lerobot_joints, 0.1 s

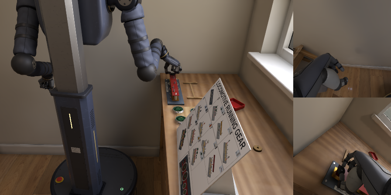R joints -11 16 6 111 -20 -94 78, 369 -422 812, 1 0 -100, 15 -99 1, 9, tips 14 30 106, 19 64 108, 6 45 63, -11 42 56, -22 42 51. L joints -46 -8 11 114 -27 -39 50, 204 317 706, 0 0 -100, -70 -72 0, 10, tips 15 -29 124, 15 -64 126, 6 -44 74, -10 -40 66, -22 -39 59. Torso joints 780. Base. Camera -1017 -492 1418, 86 14 -49, 17 -99 1
{"right_j1.pos": -11.0, "right_j2.pos": 16.1, "right_j3.pos": 5.7, "right_j4.pos": 111.2, "right_j5.pos": -19.8, "right_j6.pos": -93.6, "right_j7.pos": 77.5, "right_grip.pos": 10, "right_thumb_x.pos": 14.3, "right_thumb_y.pos": 29.7, "right_thumb_z.pos": 106.3, "right_index_x.pos": 19.0, "right_index_y.pos": 63.8, "right_index_z.pos": 107.7, "right_middle_x.pos": 6.3, "right_middle_y.pos": 44.6, "right_middle_z.pos": 62.8, "right_ring_x.pos": -10.5, "right_ring_y.pos": 42.4, "right_ring_z.pos": 56.0, "right_little_x.pos": -22.0, "right_little_y.pos": 41.7, "right_little_z.pos": 51.3, "left_j1.pos": -45.6, "left_j2.pos": -8.0, "left_j3.pos": 11.1, "left_j4.pos": 113.8, "left_j5.pos": -27.0, "left_j6.pos": -39.0, "left_j7.pos": 49.8, "left_grip.pos": 10, "left_thumb_x.pos": 14.8, "left_thumb_y.pos": -29.0, "left_thumb_z.pos": 124.1, "left_index_x.pos": 15.0, "left_index_y.pos": -64.2, "left_index_z.pos": 125.6, "left_middle_x.pos": 6.0, "left_middle_y.pos": -43.7, "left_middle_z.pos": 74.5, "left_ring_x.pos": -10.0, "left_ring_y.pos": -40.3, "left_ring_z.pos": 66.0, "left_little_x.pos": -21.6, "left_little_y.pos": -38.8, "left_little_z.pos": 59.5, "t1.pos": 780.2, "forward.pos": 0.0, "left.pos": 0.0, "turn_left.pos": 0.0}

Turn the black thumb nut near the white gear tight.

{"right_j1.pos": -15.0, "right_j2.pos": 19.8, "right_j3.pos": 5.4, "right_j4.pos": 113.3, "right_j5.pos": -14.9, "right_j6.pos": -86.9, "right_j7.pos": 71.7, "right_grip.pos": 18, "right_thumb_x.pos": 14.3, "right_thumb_y.pos": 23.5, "right_thumb_z.pos": 106.8, "right_index_x.pos": 19.0, "right_index_y.pos": 69.0, "right_index_z.pos": 107.8, "right_middle_x.pos": 6.3, "right_middle_y.pos": 44.6, "right_middle_z.pos": 63.7, "right_ring_x.pos": -10.3, "right_ring_y.pos": 42.3, "right_ring_z.pos": 56.0, "right_little_x.pos": -21.3, "right_little_y.pos": 40.8, "right_little_z.pos": 52.0, "left_j1.pos": -45.7, "left_j2.pos": -8.1, "left_j3.pos": 11.1, "left_j4.pos": 113.9, "left_j5.pos": -27.0, "left_j6.pos": -38.9, "left_j7.pos": 49.8, "left_grip.pos": 10, "left_thumb_x.pos": 14.8, "left_thumb_y.pos": -28.5, "left_thumb_z.pos": 124.2, "left_index_x.pos": 15.2, "left_index_y.pos": -63.9, "left_index_z.pos": 124.7, "left_middle_x.pos": 5.9, "left_middle_y.pos": -43.7, "left_middle_z.pos": 73.7, "left_ring_x.pos": -10.0, "left_ring_y.pos": -40.3, "left_ring_z.pos": 66.1, "left_little_x.pos": -21.3, "left_little_y.pos": -39.1, "left_little_z.pos": 59.0, "t1.pos": 780.1, "forward.pos": 0.0, "left.pos": 0.0, "turn_left.pos": 0.0}
